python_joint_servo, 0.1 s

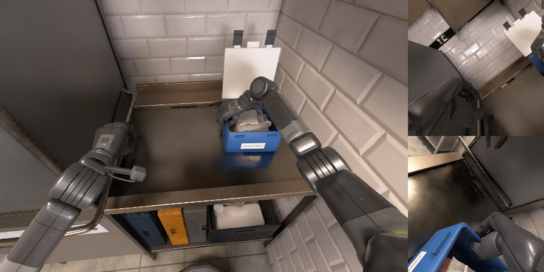R joints 57 19 -32 57 69 -79 -77, 617 -158 968, 26 -2 -96, 5 100 -1, 4, tips 13 37 124, 16 56 125, 4 57 124, -13 57 121, -29 56 109. L joints 15 35 -25 137 -3 -68 42, 464 177 1078, 61 -5 -79, -79 7 -61, 18, tips 15 -30 124, 21 -64 125, 4 -63 125, -13 -64 122, -27 -66 109. Torso joints 383. Base. Head -6 46. Camera 74 -10 1477, 69 -7 -72, -10 -100 0
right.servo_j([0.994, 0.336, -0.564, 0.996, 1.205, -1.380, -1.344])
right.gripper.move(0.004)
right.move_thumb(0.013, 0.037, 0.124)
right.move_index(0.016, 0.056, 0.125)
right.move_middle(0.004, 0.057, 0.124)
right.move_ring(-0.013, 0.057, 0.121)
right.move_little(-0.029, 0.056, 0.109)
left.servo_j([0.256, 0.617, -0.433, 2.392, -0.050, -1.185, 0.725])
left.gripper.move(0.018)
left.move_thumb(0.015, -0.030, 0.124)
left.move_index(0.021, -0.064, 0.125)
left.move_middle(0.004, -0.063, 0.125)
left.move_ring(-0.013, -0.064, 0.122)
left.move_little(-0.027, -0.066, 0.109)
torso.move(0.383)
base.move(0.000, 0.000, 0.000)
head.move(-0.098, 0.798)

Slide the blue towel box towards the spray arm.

right.servo_j([0.962, 0.322, -0.578, 1.077, 1.204, -1.390, -1.301])
right.gripper.move(0.000)
right.move_thumb(0.019, 0.070, 0.107)
right.move_index(0.020, 0.036, 0.116)
right.move_middle(0.004, 0.051, 0.121)
right.move_ring(-0.013, 0.054, 0.120)
right.move_little(-0.028, 0.055, 0.109)
left.servo_j([0.253, 0.618, -0.432, 2.392, -0.050, -1.183, 0.726])
left.move_thumb(0.015, -0.029, 0.124)
left.move_index(0.021, -0.063, 0.126)
head.move(-0.097, 0.799)
